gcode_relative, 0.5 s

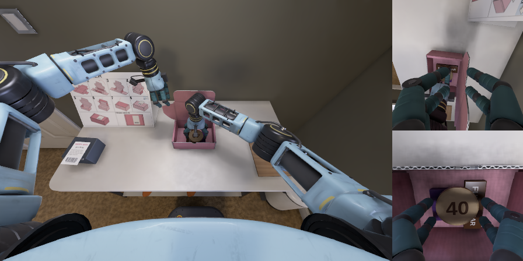R 515 1 44, 0 0 -100, 1 100 0, 78, tips 19 -48 131, 19 46 131, -19 46 131, -19 -47 131. L 565 143 236, 1 -13 -99, 99 10 -1, 28, tips 18 22 131, 19 -22 131, -19 -21 131, -19 22 130. Base. Head 0 55. Camera 127 1 636, 57 0 -82, 0 -100 0

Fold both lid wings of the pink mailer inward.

T1 G91 G1 X-7.0 Y-13.8 Z77.7 A0.6 B-0.5 C5.7 S77.8
T1 M100 (thumb) -0.3 2.7 0.0
T1 M100 (index) 0.0 -2.5 0.1
T1 M100 (middle) 0.0 -3.0 0.1
T1 M100 (ring) 0.0 3.0 0.1
T2 G91 G1 X8.0 Y-1.7 Z0.3 A-0.1 B-0.2 C-2.9 S27.3
T2 M100 (index) 0.0 -0.8 0.9
T2 M100 (middle) 0.0 -1.2 0.9
T2 M100 (ring) 0.0 1.2 0.9
